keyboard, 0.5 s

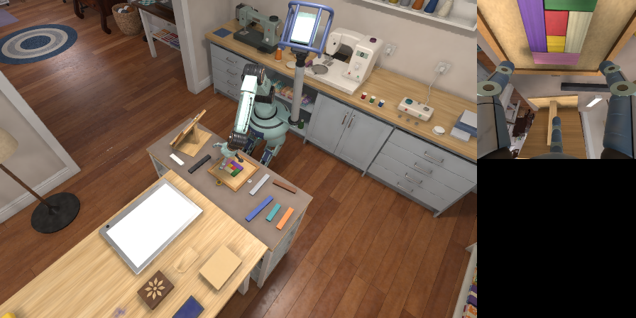R -86 1185 957, -34 89 30, -90 -21 -39, 142, tips 0 -79 147, 69 40 147, -69 40 147. Base. Camera 2126, 0 79 62, 100 0 0

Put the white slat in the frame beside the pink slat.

> a5 r1 q1 l1 x15 thumb 0 12 0 index -10 -6 0 middle 10 -5 0
